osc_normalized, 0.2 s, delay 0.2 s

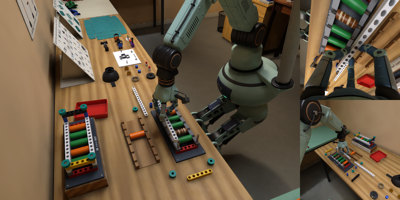R 446 238 91, 0 2 -100, 100 5 1, 29, tips 0 -7 146, 23 20 147, -23 19 147. Base. Camera 647 838 683, -17 -75 -64, -97 25 -3

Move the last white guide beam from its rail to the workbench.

[-0.002, 0.003, 0.030, 0.000, 0.000, 0.000, 0.80, 0.000, 0.000, 0.000, 0.000, 0.000, 0.000, 0.000, 0.000, 0.000, 0.000, 0.000, 0.000]
